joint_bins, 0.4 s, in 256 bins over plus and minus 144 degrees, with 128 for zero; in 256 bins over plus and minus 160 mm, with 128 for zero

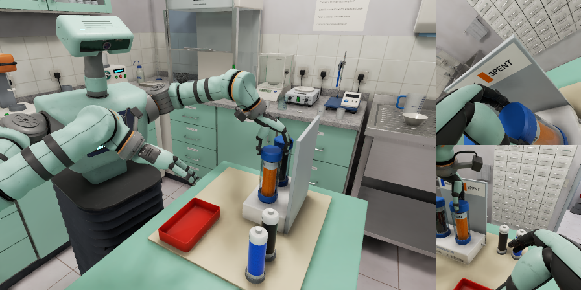R joints 76 57 -41 123 -136 82 -116, 477 -34 216, -6 60 -80, 100 10 0, 81, tips 13 -10 103, 18 89 104, 3 90 105. L joints 102 55 -69 90 112 -130 139, 594 202 220, 0 -1 -100, -75 -66 1, 51, tips 12 -7 104, 18 -71 105, 4 -71 105. Torso joints 222. Base. Camera 902 -378 536, -60 68 -42, 75 66 0

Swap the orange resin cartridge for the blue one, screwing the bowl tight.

128 128 128 128 128 128 128 255 128 128 128 128 128 128 128 128 128 127 129 130 129 127 129 125 179 127 139 128 129 119 128 128 122 128 129 128 128 128
